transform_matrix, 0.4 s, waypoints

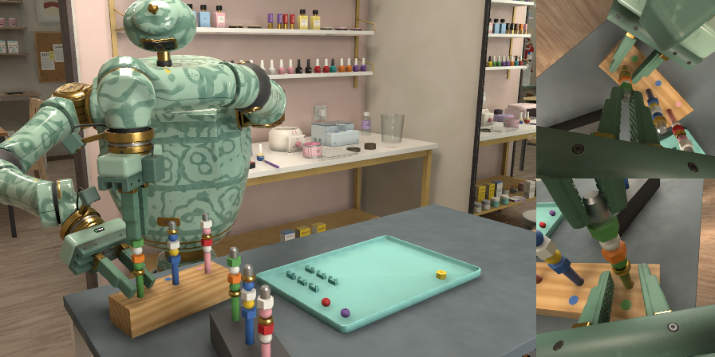R 659 99 68, 39 77 -50, 89 -45 1, 30. L 661 105 159, -1 0 -100, -99 16 1, 11. Base. Camera 1378 374 410, -97 -9 -23, -9 100 -1
right matrix: 0.219 0.895 0.389 0.659 0.454 -0.446 0.771 0.099 0.864 0.007 -0.504 0.068; gripper: 0.030
left matrix: -0.164 -0.986 -0.008 0.661 -0.986 0.164 0.000 0.105 0.002 0.008 -1.000 0.159; gripper: 0.011
base: 0.000 0.000 0.000

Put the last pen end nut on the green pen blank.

left matrix: -0.164 -0.986 -0.014 0.663 -0.986 0.164 0.000 0.104 0.003 0.013 -1.000 0.159; gripper: 0.000
